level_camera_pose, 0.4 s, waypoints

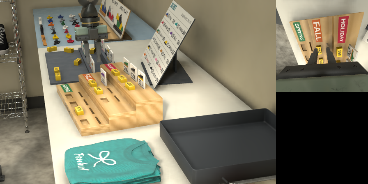R -172 475 1604, 4 99 -13, 95 0 31, 27. Base. Camera 612, -1 35 94, 100 2 0
R457619651504599487595500531027 B500500500

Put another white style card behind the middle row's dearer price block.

R450621687503600490596500529027
